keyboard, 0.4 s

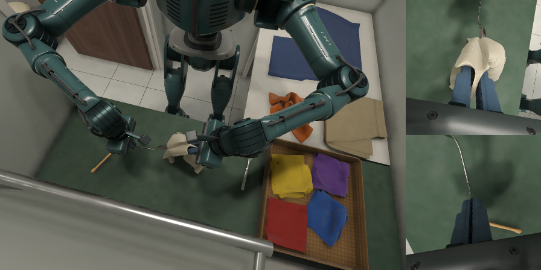R -214 615 194, 0 100 -1, -12 -1 -99, 1. L -11 515 154, -55 82 12, 21 0 98, 8. Base. Camera 1530, 4 93 36, 100 -5 0

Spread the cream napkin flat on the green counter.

R> x1 L> d9 f3 s1 x3
